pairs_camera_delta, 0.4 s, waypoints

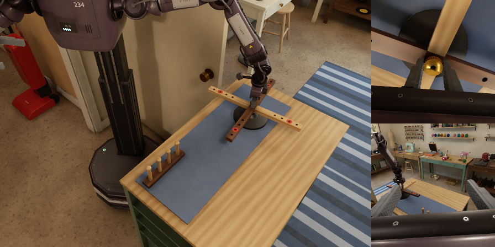R -499 -200 845, 99 12 -1, -9 70 -71, 110. L 321 -98 1402, 0 67 75, 31 -71 63, 30. Base. Camera 1087, 0 -67 -74

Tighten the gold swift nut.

R: position x=+0 y=+0 z=+0 rotation rx=-0.1 ry=+0.0 rz=+0.0 | L: position x=+0 y=+0 z=+0 rotation rx=+0.0 ry=+33.5 rz=+37.5 grip=-30 | base forward=+0 left=+0 turn_left=+0.0
